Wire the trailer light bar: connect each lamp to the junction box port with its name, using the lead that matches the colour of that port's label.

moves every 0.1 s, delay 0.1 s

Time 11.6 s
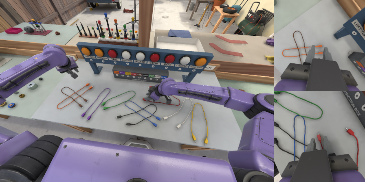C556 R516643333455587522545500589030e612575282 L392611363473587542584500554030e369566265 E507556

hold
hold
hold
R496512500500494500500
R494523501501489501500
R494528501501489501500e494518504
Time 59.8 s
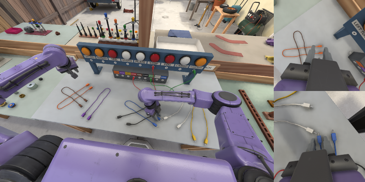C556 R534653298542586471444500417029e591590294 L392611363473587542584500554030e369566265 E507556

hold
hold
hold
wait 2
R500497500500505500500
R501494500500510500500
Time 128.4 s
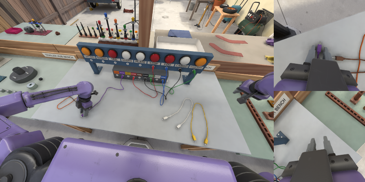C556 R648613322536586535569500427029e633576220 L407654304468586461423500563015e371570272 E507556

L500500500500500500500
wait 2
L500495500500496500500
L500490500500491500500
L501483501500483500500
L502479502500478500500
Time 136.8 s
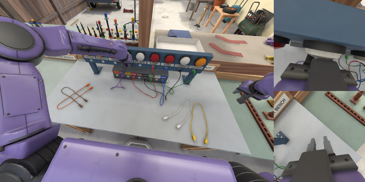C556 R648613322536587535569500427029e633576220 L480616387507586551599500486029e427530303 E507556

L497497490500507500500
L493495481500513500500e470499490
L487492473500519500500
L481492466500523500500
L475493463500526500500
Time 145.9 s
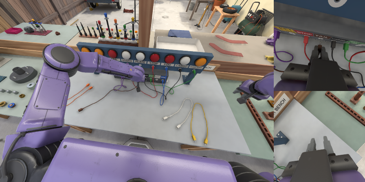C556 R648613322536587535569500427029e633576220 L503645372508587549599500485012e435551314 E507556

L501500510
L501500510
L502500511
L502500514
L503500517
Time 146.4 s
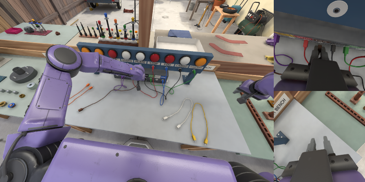C556 R648613322536586535569500427029e633576220 L503645376507586550599500486012e437553315 E507556

L503500517502500499500
L502500517504500499500
L502500517506500499500
L502500515507500499500
L501500509504500499500e499500500
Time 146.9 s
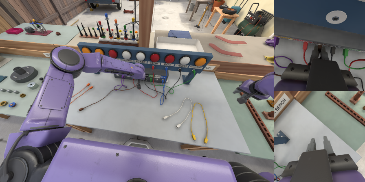C556 R648613322536586535569501427029e633576221 L504645379507586550599500486012e438554316 E507556

L500499504501500500500e497500500
L500499504499500500500
hold
hold
hold
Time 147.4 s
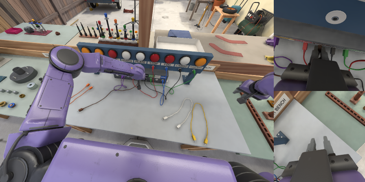C556 R648613322536586535569500427029e633576220 L503645378507586551599500486012e437554315 E507556

hold
hold
L500499504500500500517
hold
L500501501
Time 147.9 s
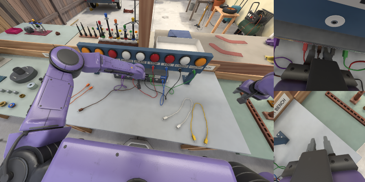C556 R648613322536586535569500427029e633576220 L503645379507586551599500486029e437554315 E507556

L500501500
L499497495501501500500
L497490487500503500500
L490479475500505500500
L482469465500507500500e465469486
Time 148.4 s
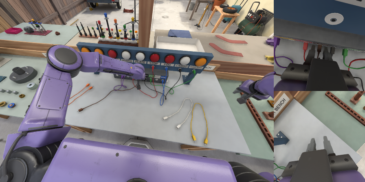C556 R648613322536587535569500427029e633576219 L503643377508586551599500485029e436553314 E507556

L471464459500508500500e452468481
L461464459500509500500
L452468463499509500500
L444474469499510500500
L439480474499510500500e428496462
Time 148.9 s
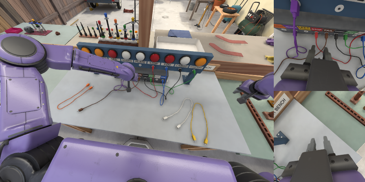C556 R648613322536587535569500427029e633576220 L490630362514585550596500474029e419541307 E507556

L435484480499509500500e426506458
L433489485499509501500e428517455
L431493489499509501500e432524451
L430497492499509501500e437533448
L430500495500508500500
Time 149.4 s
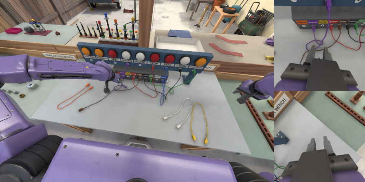C556 R648613322536587535569500427029e633576220 L464625356520586547592500461029e391543291 E507556

L430504498500508500500
L429507501500508500500
L430510503499509501500
L430513504499509501500
L431516505499510501500
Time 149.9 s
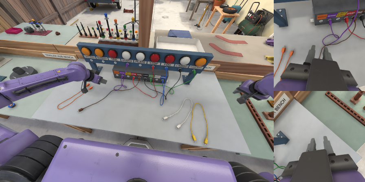C556 R648613322536586535569500427029e633576220 L437626355525586545587500451029e371561269 E507556

L432519506499510501500
L433522508500510500500
L435527509500511500500
L442531509500512501500
L455534507499512501500
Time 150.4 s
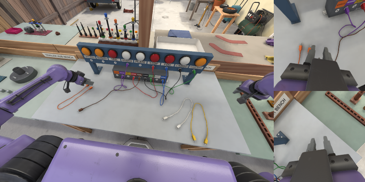C556 R648613322536586535569500427029e633576220 L411634358531586540579500439029e367579257 E507556

L469530506500511501500
L482520504
L491510502
hold
hold
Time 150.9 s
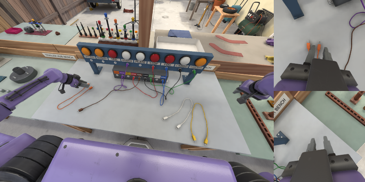C556 R648613322536586535569500427029e633576220 L401643360535586536572500430029e367575259 E507556

hold
hold
L502514501500498500500
L504527502500497500500
L504532502500497500500
L503527502
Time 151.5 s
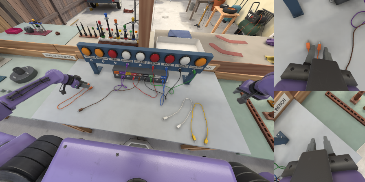C556 R648613322536586535569500427029e633576220 L401646360535586537573500432029e368573261 E507556

L501518501
L500511500
hold
hold
hold
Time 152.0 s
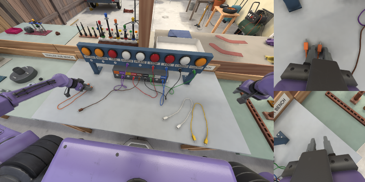C556 R648613322536586535569500427029e633576220 L402654360534586537574500433029e369569266 E507556

L500500500500500500471
L500500500
hold
hold
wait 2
L502489500500497500500
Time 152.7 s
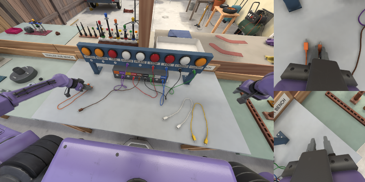C556 R648613322536586535569500427029e633576220 L402654360534586537574500433012e369569266 E507556

L506477500500494500500
L516462500500490500500
L528455499500487500500
L542457500500484500500
L552464503500483500500e503479513
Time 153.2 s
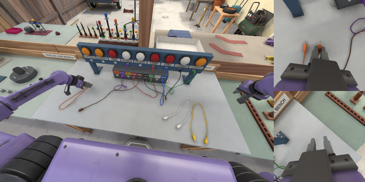C556 R648613322536586535569500427029e633576220 L407643360530586541581500441012e368574261 E507556

L559474505500484500500
L563484507500484500500
L566493508500485500500
L567501509500485499500
L565510511499484499500e549458561
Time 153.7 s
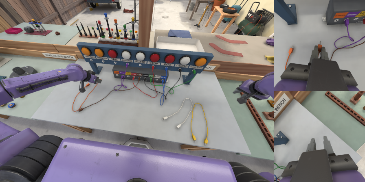C556 R648613322536586535569500427029e633576220 L430634363519587547592501460012e373559272 E507556

L562517515499484499500
L552523527500484499500
L542524537500486499500
L529522539500489499500
L518516534500492499500
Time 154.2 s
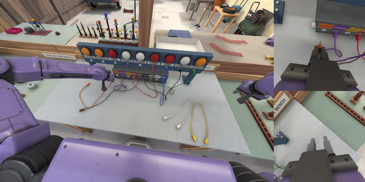C556 R648613322536586535569500427029e633576220 L451642372509587549598501480012e393546295 E507556

L509510522501495499500
hold
hold
hold
hold
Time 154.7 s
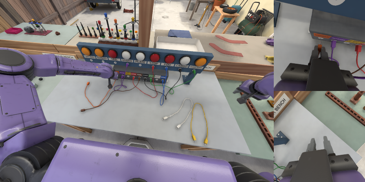C556 R648613322536586535569500427029e633576220 L455645379507587550599500485012e403548303 E507556

L499500501
hold
hold
L499499504
L500499507501500499500
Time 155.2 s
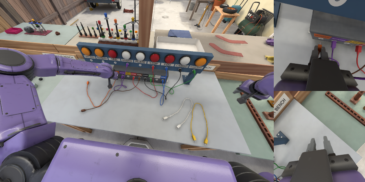C556 R648613322536586535569500427029e633576220 L454645379507587550599500485012e403548303 E507556

L500499509
L501500510
L501500510501500500500
L501500511
L501500515e506507506
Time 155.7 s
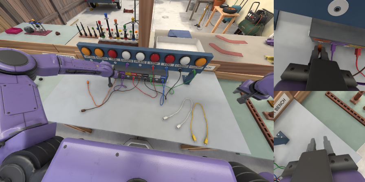C556 R648613322536586535569500427029e633576220 L455645383508586550599500485012e404549304 E507556

L502500518
L502500518
L501500517504499500500
L501500514506500499500
L500501514507500499500
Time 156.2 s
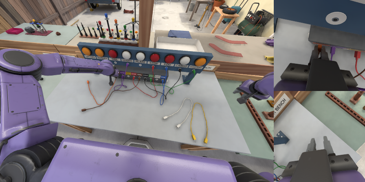C556 R648613322536586535569501427029e633576221 L455645386507586550599500486012e406551307 E507556

R501502504 L500500510504500500500
L499500506501500500500
L499500505500500500500
R500501503 L499500505500500500500
hold
